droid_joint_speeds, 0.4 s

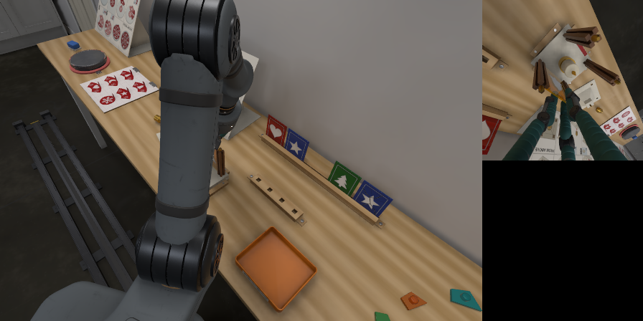R joints 9 -11 26 114 24 36 -89, 608 77 917, 20 29 -93, -81 58 1, 18. Torso joints 730. Base. Camera 81 -138 1490, 64 14 -76, 24 -97 2

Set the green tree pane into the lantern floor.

[-0.01, 0.02, -0.11, -0.03, -0.16, 0.15, 0.09, 0.76, 0.000, 0.000, 0.000, 0.000]
